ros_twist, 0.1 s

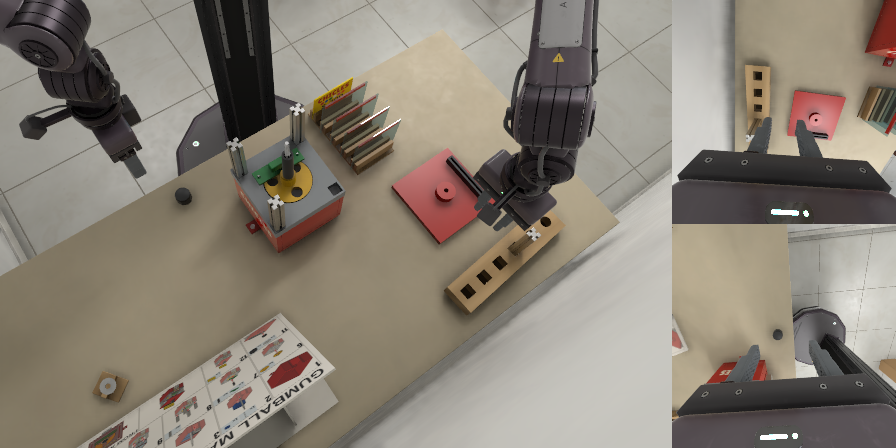R 357 -204 1002, 0 0 -100, -91 -42 -1, 70. L 560 372 1007, 0 -1 -100, -87 -49 0, 34. Base. Camera 816 9 1783, -34 13 -93, 18 98 7

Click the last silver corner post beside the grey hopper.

right_twist: {linear: {x: 0.000, y: 0.000, z: 0.000}, angular: {x: 0.00, y: 0.00, z: 0.00}}
right_gripper: {position: 0.070}
left_twist: {linear: {x: 0.049, y: 0.230, z: -0.037}, angular: {x: -0.03, y: 0.02, z: 0.05}}
left_gripper: {position: 0.034}
cmd_vel: {linear: {x: 0.000, y: 0.000}, angular: {z: 0.00}}
